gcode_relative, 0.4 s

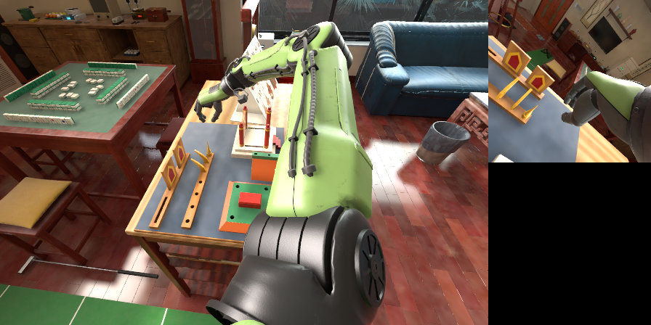R 499 -579 165, 23 -6 -97, 87 46 18, 19, tips 15 30 125, 24 64 125, 6 64 125, -10 40 66. Base. Head -62 46. Camera 73 -72 603, 34 -61 -72, -88 -48 -1

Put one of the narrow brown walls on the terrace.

G91 G1 X42.8 Y77.2 Z-5.5 A-9.8 B-4.3 C-2.0 S18.7
